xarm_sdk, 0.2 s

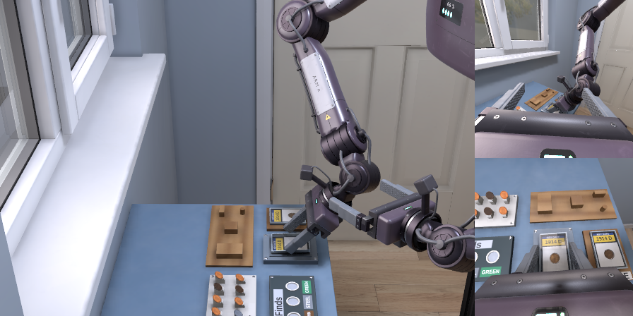R 380 -152 40, 57 -30 -76, -40 -92 6, 58. L 346 54 262, 21 -98 -7, -98 -20 -6, 110. Camera 926 927 948, -32 -80 -51, -93 38 -2
right.set_servo_cartesian([379.8, -151.7, 39.8, 175.1, -40.3, -20.4])
right.set_gripper_position(445)
left.set_servo_cartesian([346.4, 53.9, 262.4, -139.4, -84.7, -118.8])
left.set_gripper_position(850)

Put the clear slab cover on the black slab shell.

right.set_servo_cartesian([377.2, -153.0, 38.5, 177.6, -41.6, -22.0])
right.set_gripper_position(416)
left.set_servo_cartesian([346.2, 53.7, 262.5, -139.0, -84.6, -119.2])
